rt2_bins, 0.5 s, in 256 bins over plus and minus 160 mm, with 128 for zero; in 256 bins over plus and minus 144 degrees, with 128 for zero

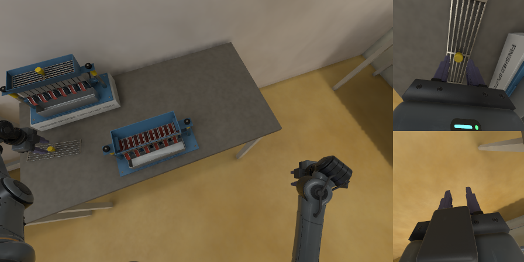R 361 -369 133, 0 0 -100, 100 0 0, 36. L 328 750 70, 0 0 -100, 95 32 0, 40. Base. Camera 216 9 867, 36 6 -93, 16 -99 0

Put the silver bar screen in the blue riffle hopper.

0 128 128 128 128 128 128 158 129 127 102 128 128 128 146 128 127 128
